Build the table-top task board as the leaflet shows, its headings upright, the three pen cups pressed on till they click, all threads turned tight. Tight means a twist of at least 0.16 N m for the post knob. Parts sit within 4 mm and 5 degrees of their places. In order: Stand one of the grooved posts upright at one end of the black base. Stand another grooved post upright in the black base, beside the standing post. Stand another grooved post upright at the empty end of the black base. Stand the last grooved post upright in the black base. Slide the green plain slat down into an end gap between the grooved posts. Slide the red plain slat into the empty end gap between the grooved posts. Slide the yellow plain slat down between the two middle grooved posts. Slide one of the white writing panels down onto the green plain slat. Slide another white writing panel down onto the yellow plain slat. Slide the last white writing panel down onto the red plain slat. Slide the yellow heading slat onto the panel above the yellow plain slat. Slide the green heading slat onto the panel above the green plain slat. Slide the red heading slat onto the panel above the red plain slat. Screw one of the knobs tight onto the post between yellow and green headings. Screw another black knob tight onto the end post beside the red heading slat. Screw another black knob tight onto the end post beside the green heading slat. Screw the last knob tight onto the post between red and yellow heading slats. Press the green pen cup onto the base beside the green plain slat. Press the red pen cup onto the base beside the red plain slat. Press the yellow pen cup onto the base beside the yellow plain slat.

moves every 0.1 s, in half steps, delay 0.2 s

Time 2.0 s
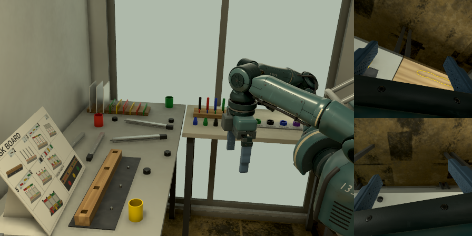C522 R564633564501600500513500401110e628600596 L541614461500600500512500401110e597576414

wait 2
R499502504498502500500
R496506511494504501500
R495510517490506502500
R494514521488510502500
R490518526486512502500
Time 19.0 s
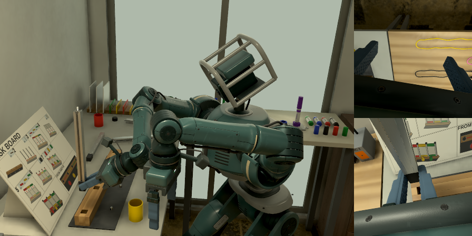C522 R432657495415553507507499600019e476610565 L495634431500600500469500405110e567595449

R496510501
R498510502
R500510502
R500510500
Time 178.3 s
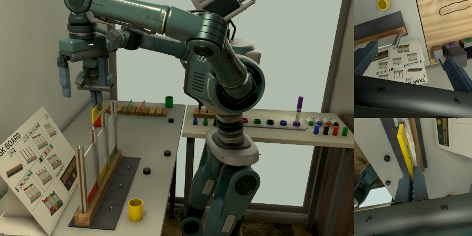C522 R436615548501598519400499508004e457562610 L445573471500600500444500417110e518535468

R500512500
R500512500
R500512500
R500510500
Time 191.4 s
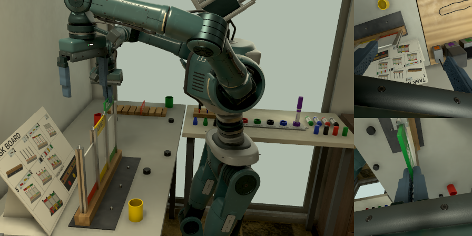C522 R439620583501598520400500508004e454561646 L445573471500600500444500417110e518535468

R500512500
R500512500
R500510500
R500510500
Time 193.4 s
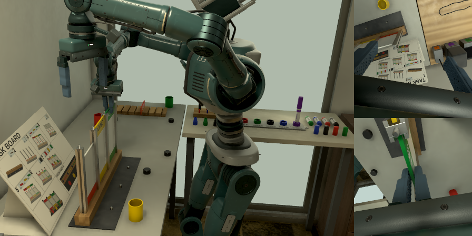C522 R439630583501598519400500508013e453566646 L445573471500600500444500417110e518535468

hold
hold
R500478500
R497454505
R491442528
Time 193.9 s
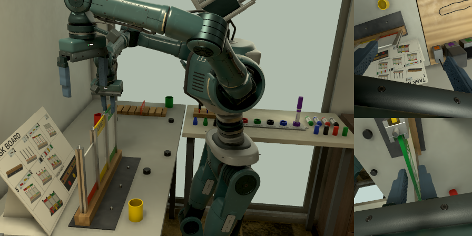C522 R439630583501598520400500508020e453566646 L445573471500600500444500417110e518535468

R488446557500502500500
R489458591500508502500
R494474619503520504500e535488599
R502486630505542507500e547492608
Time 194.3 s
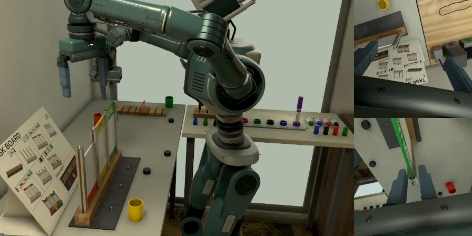C522 R437618592501598519400499509020e455561652 L445573470500600500444500417110e518535468

R508492630506562511500e555498604
R512498630507578517500
R514502629507586519500
R517506631507588519500
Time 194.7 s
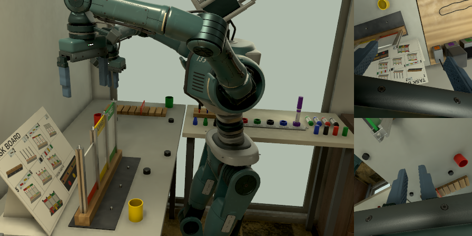C522 R438615620502598522411492544020e465560675 L445573471500600500444500417110e518535468

R519510631508588521500
R520512628508588523500
R520514628508588523500
R520518628508588523500
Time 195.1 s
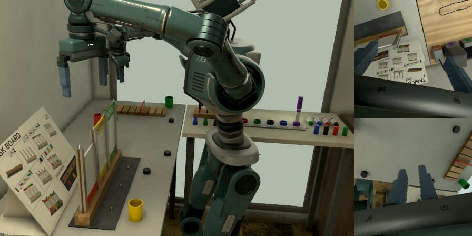C522 R443617649502597526459477589020e482566695 L445573471500600500444500417110e518535468

R520520628508588525500
R520524626509588527500
R520526626509586527500
R518530627509586527500
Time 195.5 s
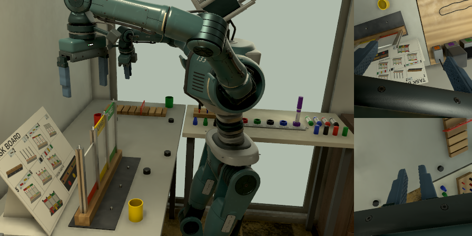C522 R447621677502596529528471592020e501577707 L445573471500600500444500417110e518535468

R518534627509586529503e568544508
R517538625509586529500
R517544621509584529500
R517552621509576529500
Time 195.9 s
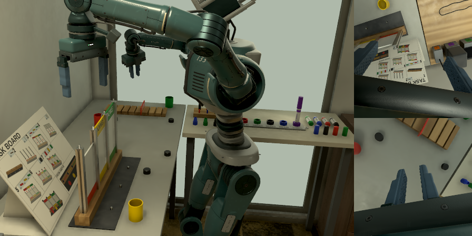C522 R452628704503594533583479552023e519587712 L445573471500600500444500417110e518535468

R514558617508566525500e536522498
R511570610505546517500e524516498
R507582598504526511500e510510498
R506594580503512506500e498500500
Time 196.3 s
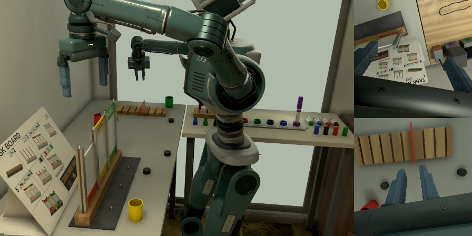C522 R456640730503593536600496501023e529592711 L445573471500600500444500417110e518535468

R502600560e484486503
R500586535e476478502
R496562513e474472502
R496532503
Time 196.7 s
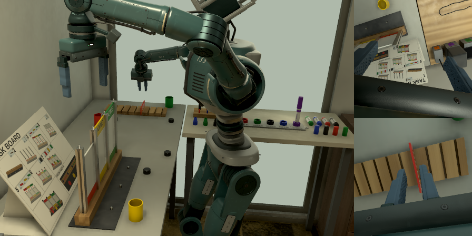C522 R458661746504593537600499492023e529592712 L445573471500600500444500417110e518535468

hold
hold
hold
R497526496e482490499
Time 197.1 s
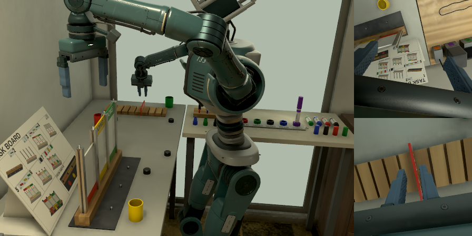C522 R458667746503593537600500493023e525589712 L445573470500600500444500417110e518535468

R497550492502498500497e467480500
R497554494e461480499
R499550494500500500496e463488498
R499544496e465492496
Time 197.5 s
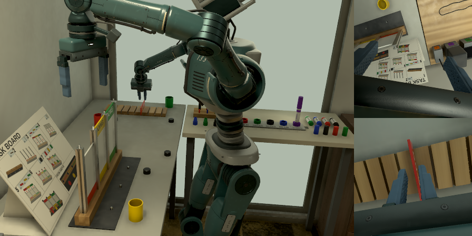C522 R458674745503592538600499494020e522586712 L445573471500600500444500417110e518535468

R500540500
R500522500
hold
R500500500
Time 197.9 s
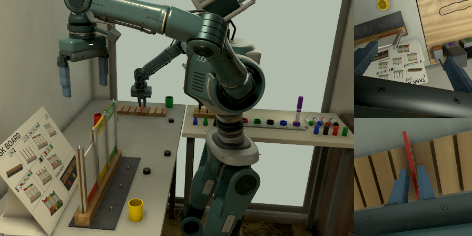C522 R458683745503593538600499493016e514585711 L445573471500600500444500417110e518535468

R500500502500500500484
hold
hold
hold
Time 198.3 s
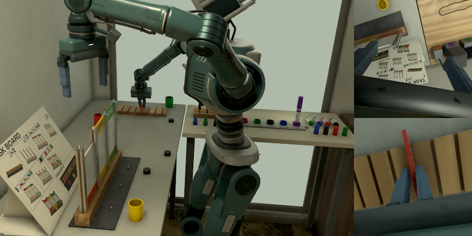C522 R458683745503593538600500493007e513585711 L445573471500600500444500417110e518535468

hold
hold
R484498501
R470496501
R460498501
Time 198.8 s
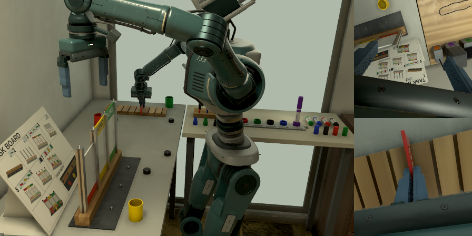C522 R458683745503593538600499493004e513585711 L445573471500600500444500417110e518535468

R456498504
R454500502e463510488 Le498500500
R454500502
R456502504
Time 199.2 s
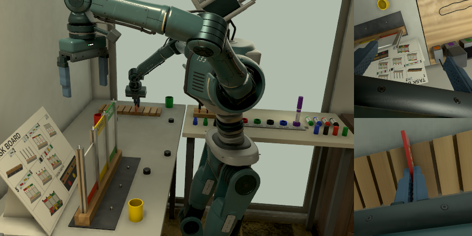C522 R449683746503593538600499493004e505585709 L445573471500600500444500417110e518535468

R452498504
R456498504
R462498503
R476500500
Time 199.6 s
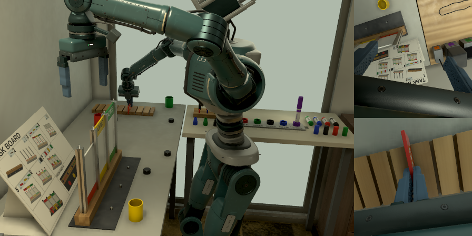C522 R439683747503593538600499493004e496588705 L445573471500600500444500417110e518535468

hold
hold
R502498502
R504498501
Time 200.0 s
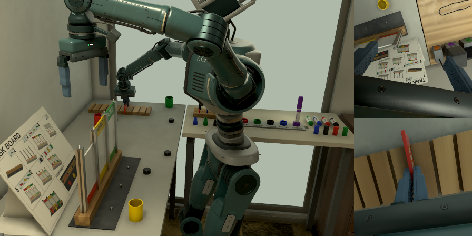C522 R435683747503593538600499493004e491590702 L445573471500600500444500417110e518535468

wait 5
R502500502
hold
hold
R502476500
